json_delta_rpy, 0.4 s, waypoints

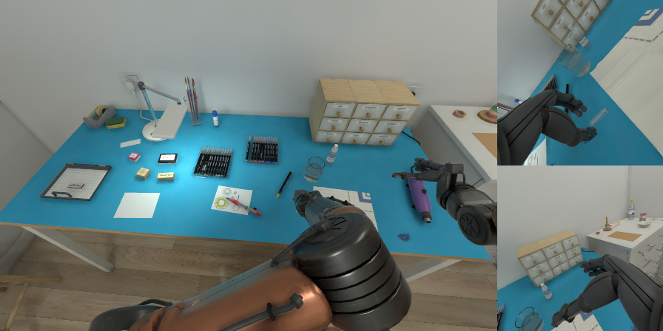R 444 -382 1032, 69 52 -51, 57 -82 -5, 81, tips 13 -10 103, 18 89 104, 3 90 105, -11 90 102. L 442 -150 794, 0 0 -100, -100 -1 0, 29, tips 13 -18 104, 20 -60 105, 5 -61 105, -9 -34 55. Camera 58 6 1459, 65 5 -76, 8 -100 0

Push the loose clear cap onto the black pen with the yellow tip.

{"right": {"position": {"x": -0.2, "y": 0.4, "z": 0.3}}, "left": {"position": {"x": 2.1, "y": 0.4, "z": -5.1}, "grip": 0.37, "thumb": {"thumb_x": 0.1, "thumb_y": 0.3, "thumb_z": 0.1}, "index": {"index_x": 0.0, "index_y": -0.2, "index_z": 0.0}, "middle": {"middle_x": 0.0, "middle_y": 1.0, "middle_z": -0.7}, "ring": {"ring_x": -0.2, "ring_y": 0.0, "ring_z": -0.2}}}
